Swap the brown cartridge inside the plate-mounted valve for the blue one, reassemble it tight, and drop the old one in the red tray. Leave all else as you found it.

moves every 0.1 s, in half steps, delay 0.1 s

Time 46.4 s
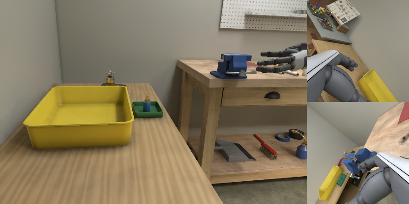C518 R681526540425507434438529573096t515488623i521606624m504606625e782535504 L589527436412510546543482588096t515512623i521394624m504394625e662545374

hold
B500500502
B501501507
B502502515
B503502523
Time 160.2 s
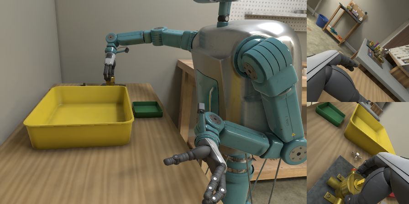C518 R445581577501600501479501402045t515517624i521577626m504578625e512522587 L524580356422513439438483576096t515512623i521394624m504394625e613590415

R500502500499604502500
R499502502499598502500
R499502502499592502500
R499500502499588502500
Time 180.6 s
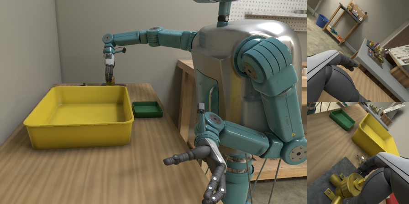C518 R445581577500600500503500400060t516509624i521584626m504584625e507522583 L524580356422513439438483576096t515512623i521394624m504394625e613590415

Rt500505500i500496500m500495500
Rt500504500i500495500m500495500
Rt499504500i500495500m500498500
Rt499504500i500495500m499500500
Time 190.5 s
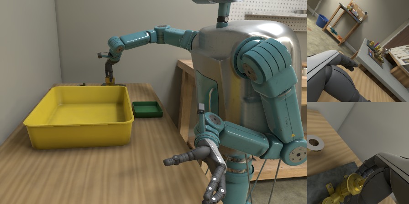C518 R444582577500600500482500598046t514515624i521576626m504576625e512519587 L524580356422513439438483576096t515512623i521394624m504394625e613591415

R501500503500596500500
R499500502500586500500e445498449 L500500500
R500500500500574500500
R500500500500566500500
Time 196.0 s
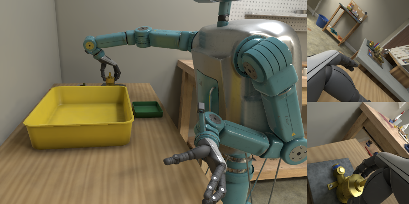C518 R444582578500600501590500544047t507515624i525576625m504578626e492522565 L524580356422513439438484576096t515512623i521394624m504394625e613590415

R501494498t501498500i499502500m500502500
R501490498t502494500i499505500m500505500
R498474499t505491500i498511500m500510500e498478496
R497456501t506489500i498515499m500512499e500460493
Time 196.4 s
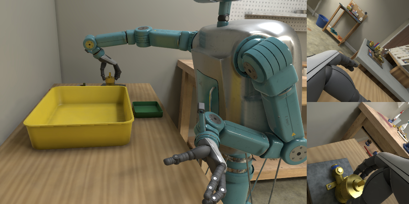C518 R444580578500600501590500543055t508511624i524580626m504582626e492522565 L524580356422513439438484576096t515512623i521394624m504394625e613590415

R488454499505492503500t505493500i498510499m500507499e502462494
R476466496512478508500i499504500e501474496
R461488493520462513500t502499500e501482498
R451504491525452519500e503486502
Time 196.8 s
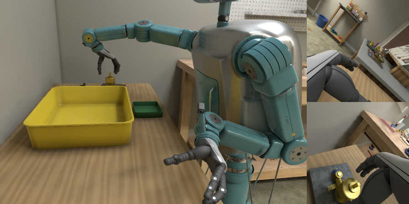C518 R440572578496600506585501552074t514503624i522592625m504591625e492515564 L524580356422513439438484576096t515512623i521394624m504394625e613590415

R446516490525448524500e509488508
R445522492522446529500
R446526495517446533500
R446528495514446533500e523520537
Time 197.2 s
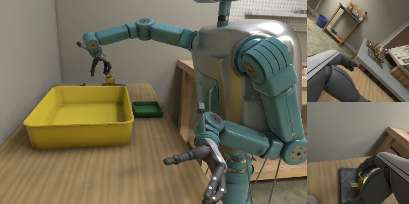C518 R428575576473595517559503581074t515502624i522591625m504591625e493512566 L524580356422513439438483576096t515512623i521394624m504394625e613590415

R445528497514446533500e527536542
R445526497514446533500e527540539
R446524498514448533500e525536534
R452522499512454529500e521528526
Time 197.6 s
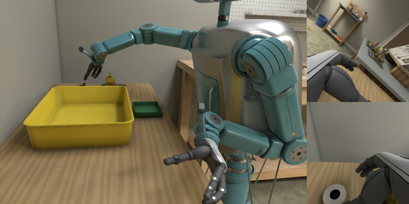C518 R415580575446583510522503598074t515502624i522591625m504591625e498518573 L524580356422513439438484576096t515512623i521394624m504394625e613590415

R471514500508472517500e512518515
Re506508506
R499500502501500503500
hold
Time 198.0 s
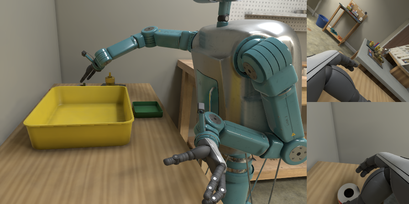C518 R410582574436577503505500600074t515502624i522591625m504591625e500522577 L524580356422513439438484576096t515512623i521394624m504394625e613590415

hold
R489516502
R482532502
R480544501e485532483
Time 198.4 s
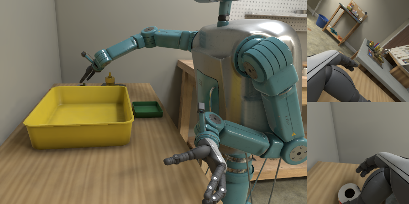C518 R408585575436577504505500600074t515502624i522591625m504591625e500523576 L524580356422513439438484576096t515512623i521394624m504394625e613590415

R483544501e488528482
R492538502e490522486
R497526501
R500516500
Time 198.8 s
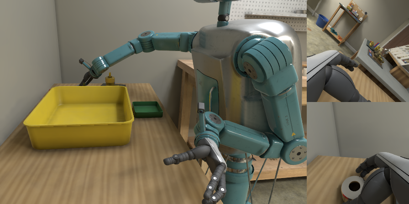C518 R406593575436577504505500600074t515502624i522591625m504591625e497528572 L524580356422513439438483576096t515512623i521394624m504394625e613590415

hold
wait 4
R500498500
hold
hold
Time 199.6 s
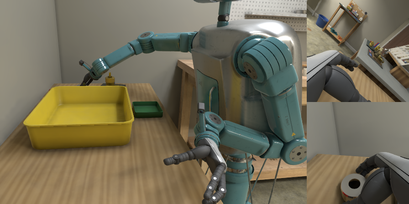C518 R406594575436577504505500600074t515502624i522591625m504591625e497529572 L524580356422513439438484576096t515512623i521394624m504394625e613590415

hold
Rt500507501i500495500m500495501
hold
Rt500506500i500495500m500495500
Rt500503500i500495500m500495500
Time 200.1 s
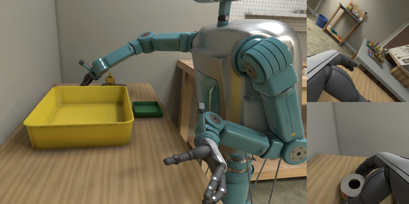C518 R406594575436577504505500600064t515508625i521587625m504587626e497529572 L524580356422513439438484576096t515512623i521394624m504394625e613590415

Rt500503500i500495500m500495500
Rt500504500i500495500m500495500
Ri500495500m500495500
Rt500499500i500495500m500499500
Rt500503500i500498500m500499500
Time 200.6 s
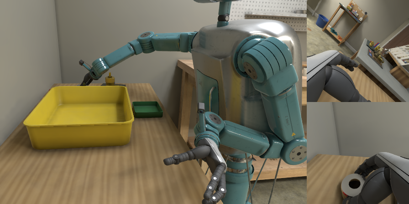C518 R406594575436577504505500600055t515510625i521581626m504581626e497529572 L524580356422513439438484576096t515512623i521394624m504394625e613590415

Rt501510499i499496499m500498499
Rt501517498i499492499m500495499
Rt501517498
R501488498t500517498i500489499m500493499
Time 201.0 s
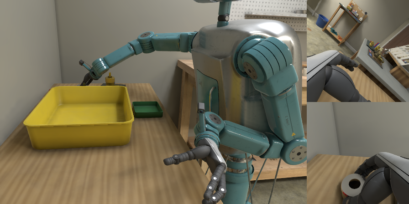C518 R406594575436577504505500600054t515512624i521580625m504581625e497529572 L524580356422513439438484576096t515512623i521394624m504394625e613590415

R503468499m500492499
R516450501498496499500
R535442505498490499500
R554440505500484500500
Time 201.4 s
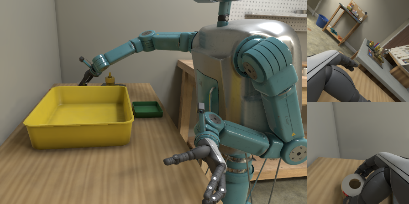C518 R407588575436577503504500600053t515512624i521580625m504580626e499527575 L524580356422513439438484576096t515512623i521394624m504394625e613590415

R570440506500480500500
R579442507500478500500
R584442508500476500500
R584444508500476500500
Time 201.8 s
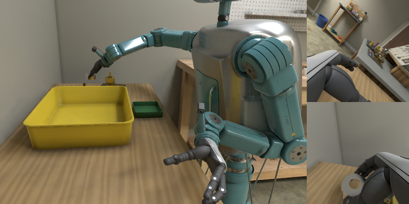C518 R421576576436577494491500600053t515512624i521580625m504580626e515523589 L524580356422513439438484576096t515512623i521394624m504394625e613590415

R584448508500478500500
R579462507500478500500
R572486507498480499500
R550500505498486499500e567518511
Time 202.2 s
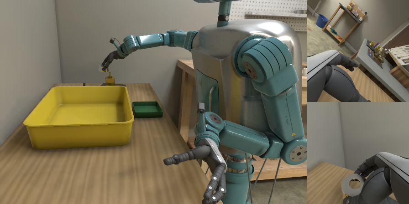C518 R439565577438577484474499597053t515512624i521580625m504580626e537525598 L524580356422513439438484576096t515512623i521394624m504394625e613590415

R522502503e532514502
hold
hold
hold
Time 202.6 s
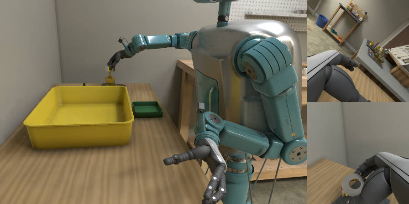C518 R445565577439577480468500595053t515512624i521580625m504580626e546527600 L524580356422513439438484576096t515512623i521394624m504394625e613590415

hold
R500520500502498497500
R500538500503498495500
R500548500
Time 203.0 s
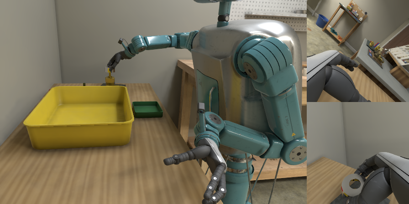C518 R445569577441578480468500595053t515512624i521580625m504580626e545527600 L524580356422513439438484576096t515512623i521394624m504394625e613590415

R500544500
R500542500
R500536500
R500530500
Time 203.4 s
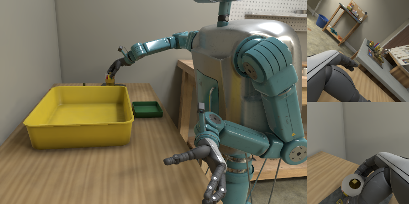C518 R445577577441578480468500595053t515512624i521580625m504580626e543527600 L524580356422513439438484576096t515512623i521394624m504394625e613590415

R500522500
R500514500
hold
hold
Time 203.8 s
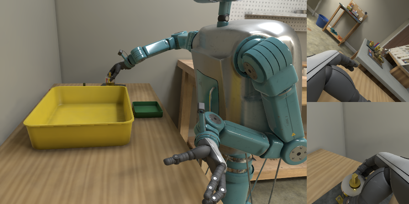C518 R445581577441578480468499595053t515512624i522580625m504580626e542527599 L524580356422513439438483576096t515512623i521394624m504394625e613590415

R500500500t501513499i499492499m500495499
Rt500504500i500497500m500498500
R500498500t500499500i500501500m500501500
R500494500t500499500
R500474500t500499500i500502500m500502500
R501452498t500498500i500502500m500503500
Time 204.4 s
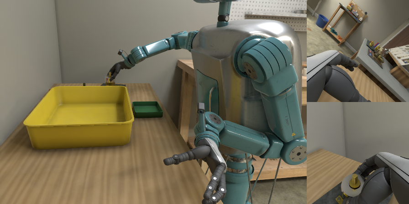C518 R445580577441578480468500595056t515510624i521581625m504582626e542527599 L524580356422513439438484576096t515512623i521394624m504394625e613590415

R501440491500498500500t500495500i500506500m500506500
R503444478500492500500t500496500
R505460450499478502500t500498500
R505484424499464502500
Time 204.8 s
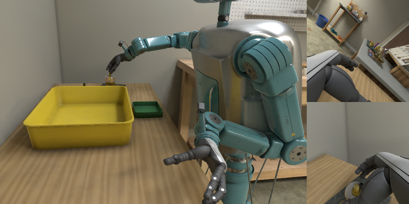C518 R446568574442578478464500593066t515506624i522587625m504587626e544527600 L524580356422513439438484576096t515512623i521394624m504394625e613590415

R507518413500460500500
R506546415499460502500
R506560415497462501500
R507560418497462501500
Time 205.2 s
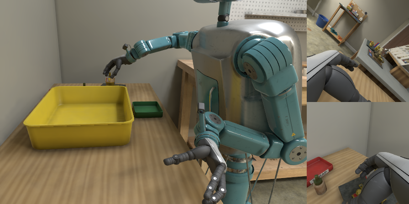C518 R447573556450577462439500579066t515506624i522587625m504588626e543526600 L524580356422513439438484576096t515512623i521394624m504394625e613590415

R506552430499468502500
R505540446499476502500
R502522468500486500500
hold
